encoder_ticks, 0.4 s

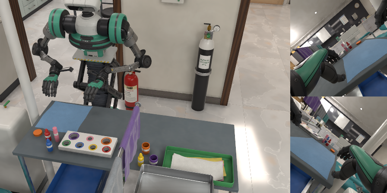R joints -4 42 -31 134 -31 -45 61, 447 -118 66, 61 11 -79, 77 13 62, 54, tips 15 12 124, 21 81 126, 4 81 126, -13 82 122, -28 84 110. L joints -12 29 -23 134 -26 -39 44, 449 115 62, 61 -10 -79, -77 15 -62, 54, tips 15 -12 125, 21 -82 125, 4 -82 126, -13 -82 122, -28 -84 109. Torso joints 258. Base. Camera 1762 708 1115, -79 -15 -59, -19 98 1
1999,2530,1692,3578,1700,1534,2746,54,15,12,124,21,81,126,4,81,126,-13,82,122,-28,84,110,1916,2383,1782,3567,1751,1605,2551,54,15,-12,125,21,-82,125,4,-82,126,-13,-82,122,-28,-84,109,258,0,0,2048

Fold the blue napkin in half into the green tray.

1937,2509,1695,3548,1610,1582,2791,54,15,12,124,21,82,126,4,81,126,-13,82,122,-28,84,110,1860,2353,1792,3534,1682,1672,2579,55,15,-12,125,21,-81,125,4,-82,126,-13,-82,122,-27,-84,109,258,0,0,2048
